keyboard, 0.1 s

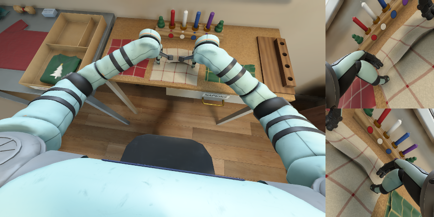R 141 482 401, 0 100 0, 18 0 98, 31, tips 13 18 104, 18 61 105, 3 62 105. L -32 484 428, -1 100 -1, -12 -1 -99, 31, tips 13 -18 104, 18 -61 105, 3 -64 105. Base. Head 7 59. Camera 1259, -3 95 31, 100 3 0

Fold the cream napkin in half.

R> f1 w1 x6 thumb -1 -11 2 index 0 8 1 middle 0 4 2 L> f2 x9 thumb 0 -8 -2 index 0 5 -1 middle 0 3 -1
